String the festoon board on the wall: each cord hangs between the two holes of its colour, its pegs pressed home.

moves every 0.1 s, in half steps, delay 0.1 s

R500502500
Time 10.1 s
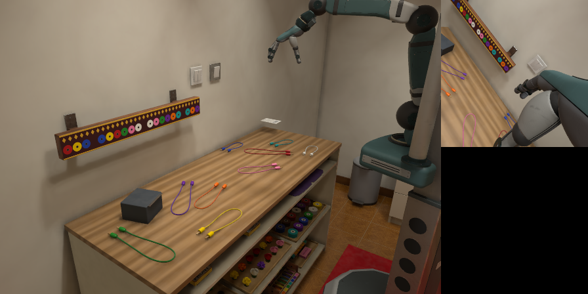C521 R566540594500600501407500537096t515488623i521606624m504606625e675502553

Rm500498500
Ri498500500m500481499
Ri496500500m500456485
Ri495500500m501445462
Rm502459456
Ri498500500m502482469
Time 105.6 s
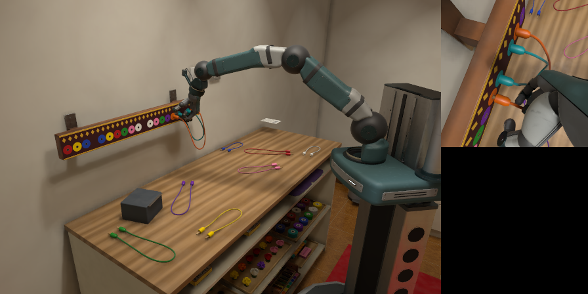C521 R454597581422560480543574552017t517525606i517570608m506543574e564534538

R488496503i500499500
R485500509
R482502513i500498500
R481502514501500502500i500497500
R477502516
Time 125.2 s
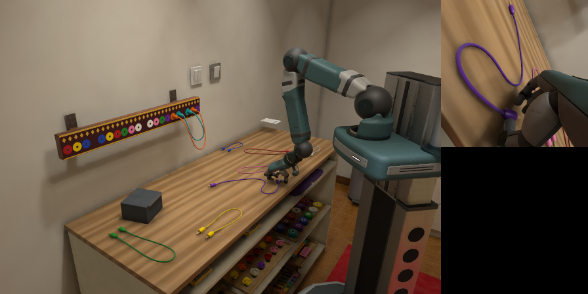C521 R564675583513595528411499546016t517525606i517569608m506543574e572538573

hold
hold
R496474500499502503500
R485448498496504505500
R450446495489510516500
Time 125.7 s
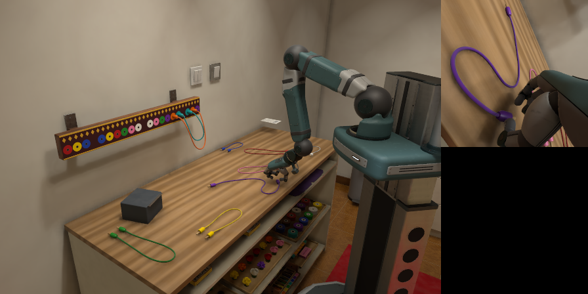C521 R563669583512596527412498547016t517525606i517569608m506543574e573532571

R413458492481520526500
R384472491473526533500
R372484490469530538500
R369492489468532539500
R368498487465534538500
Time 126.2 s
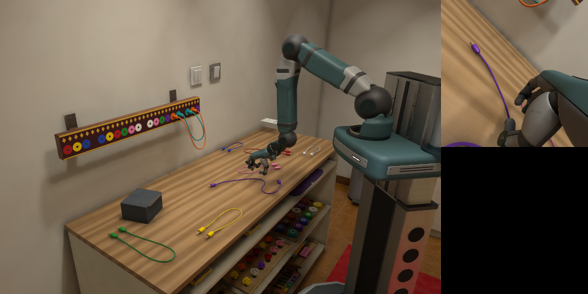C521 R536662581489599506426488566016t517525606i517569608m506543574e568526561

R368500487462534537500
R370506486461534536500
R382518488463530532500
R402534490469526526500
R438546494480516517500
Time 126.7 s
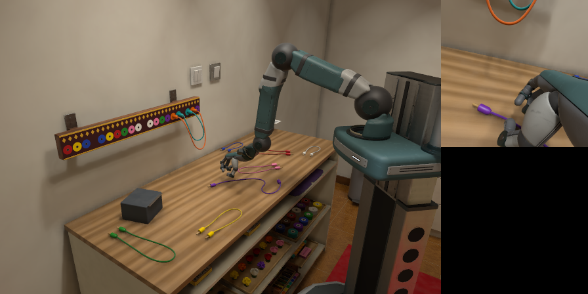C521 R502663577458589482452495588016t517525606i517569608m506543574e558533553

R475550497491508508500
R496532500
hold
hold
hold
R487502494500498500500t500503499i500497499
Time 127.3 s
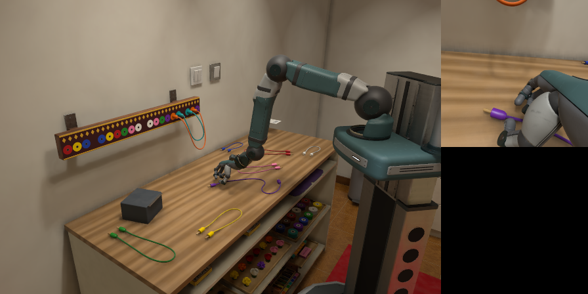C521 R496671576452585478457499590016t517525606i517569608m506543574e554543553

R476502487500496500500t501511497i502489496m500500498
R472510485500494500500t500505499i500495498m500500499
R477518489t501512496i502489495m500500498
R487524494500498500500t500496502i499504503m500500502
R496524498i499505503m500500502
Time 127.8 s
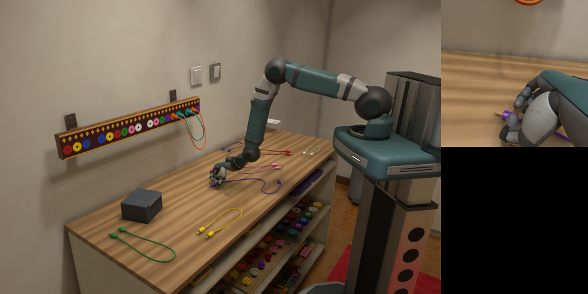C521 R490673573452585476454499589000t518536603i519559604m506543572e552547551

R499516498
hold
hold
hold
R500506500t500505500i501495500
R498508501
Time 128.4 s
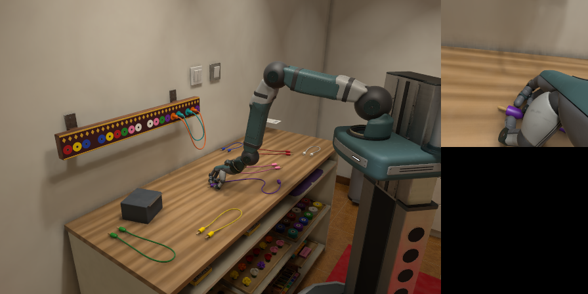C521 R490675573453585476454499589011t518528606i518565608m506543574e551549551

R498508501i501495500
Ri500495500
Rt500498499i500499499
Rt500501498i500497498m500500498
Rt500504498i501495498m500500497
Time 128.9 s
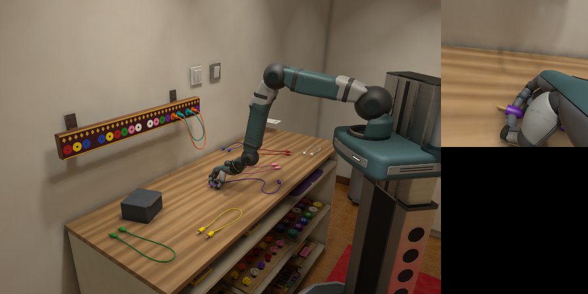C521 R490676573452585476454499589005t518531606i518560608m506543574e551550551

Rm500500497
Rt500503499i500497499m500500497
Rt500502499i500497499m500500497
Rm500500497
Rt500501500
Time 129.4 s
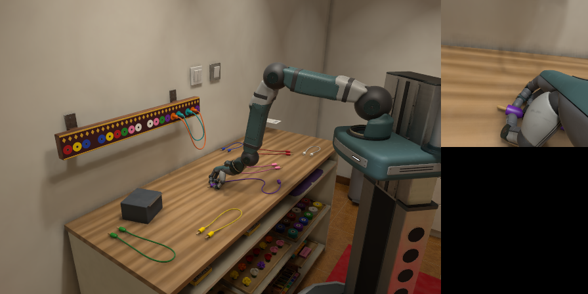C521 R490676573453585476454499589003t518533606i518559608m506543570e551550551

hold
R500502500
R500498500t500502499
R500476500t500504498i501495498m500501498
R500448500
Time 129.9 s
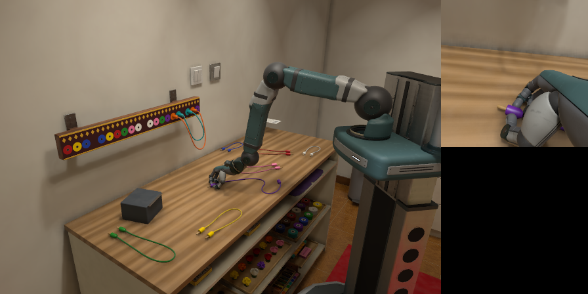C521 R490676573453585476454499589003t518533606i518559608m506543568e551549551

R503416498494506501500t500505498i501494498m500500497
R510396496487512501500m500500497
R514382496481518500500i501494497m500501498
R516376492476522499500t501507497i502493497
R518372491473524498500t501508496i502492496m500501499
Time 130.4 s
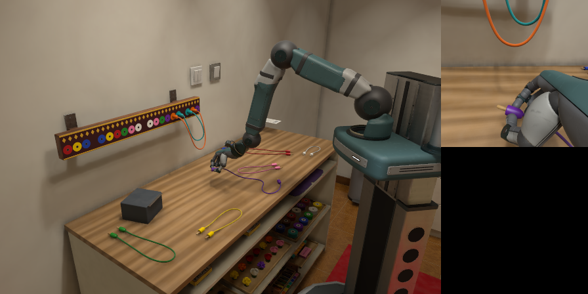C521 R492649573449582472463508593004t518533606i518559608m506545564e561521546

R518374491474526500500t501509495i501491495
R518374491474526500500t501510495
R518372491473526498500t501511494i501490494
R518372491473528498500t501511495
R517374490476526499500
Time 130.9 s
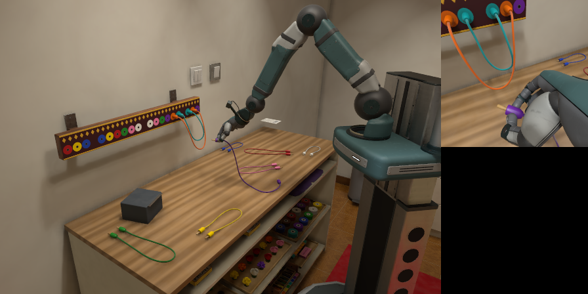C521 R497618571443575467483529594003t518533606i518558608m506545563e578500537

R509372492485518498500i502490495
R501370494492508498500
R494370494
R488374488494502499500
R471388471489504497500
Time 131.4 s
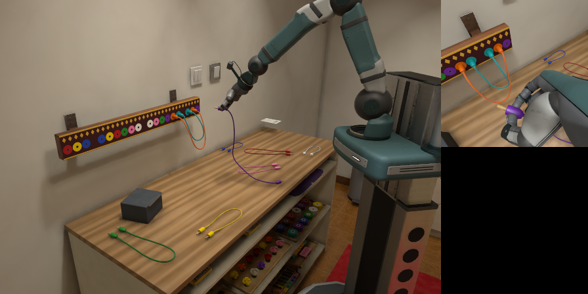C521 R499583569439571465496541591003t518533606i518558608m506545563e599486526

R452406452483508496500
R434424435479512496500
R421436422475514494500
R414446414474516492500
R415452411476518491500
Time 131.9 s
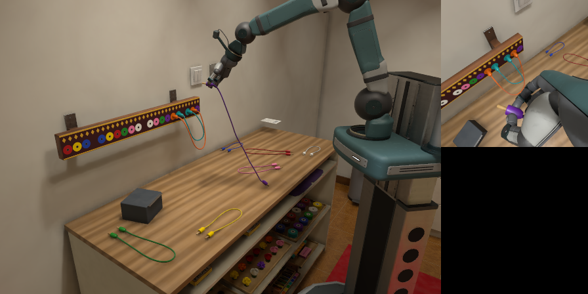C521 R486558556438567459505556583003t518533606i518558608m506545563e599485522

R424448418479518492500
R437438428483514492500
R461436451
R479444473497502499500
R493466488t502509495i502491496
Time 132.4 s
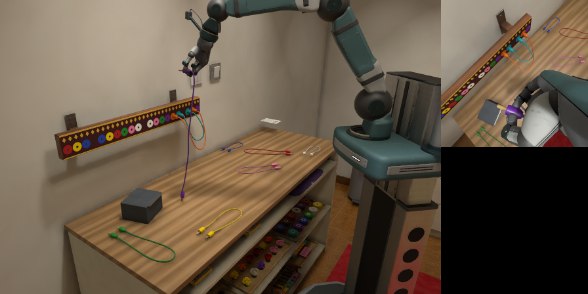C521 R468542537437564456520568571003t518533606i518558608m506545563e585491520

R500490496500500500500t501506497i501495498
Rt501505498
R499502498
hold
hold
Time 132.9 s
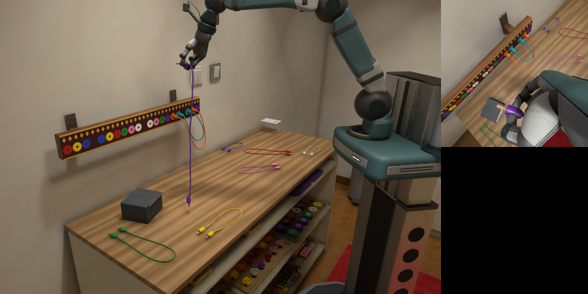C521 R467538536437564456520568570004t518533606i518559608m506545563e584492520

hold
R502520522499502498500t501506497i501494497
R506538548500506496500t501509495i502491495m500500501
R507548580500512496500t501511494i502490494
R508548605500518496500i502489494
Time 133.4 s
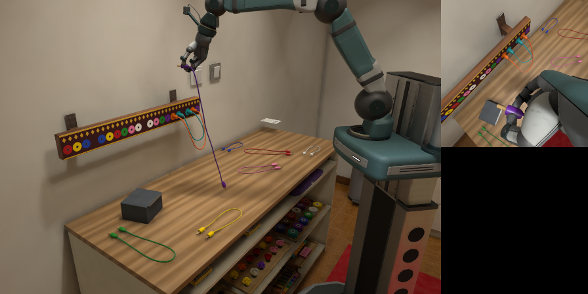C521 R467541540437565457523568570003t518533606i519559608m506545563e583492521

R512542622499520498500m500500499
R513538633500522500500
R512548631500522500500t501512494i501488494
R513564624500520500500t502515492i502486492
R518584609500518500500t502517491i503484491
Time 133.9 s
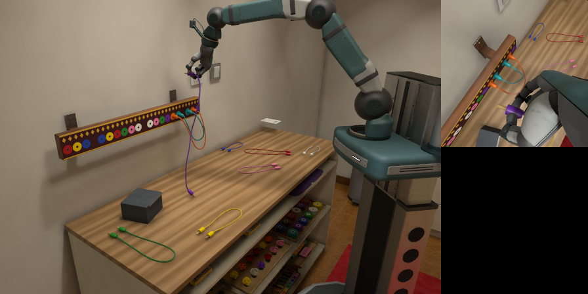C521 R470553572432566469536567564003t518534606i518558608m506545563e579497532

R528598595501518502500t502519489i504483490
R543602586501518502500t502521487i504481488
R556598583500518500500t503523485i504479485
R561596584500518500500i505479486
R553596582500516500500
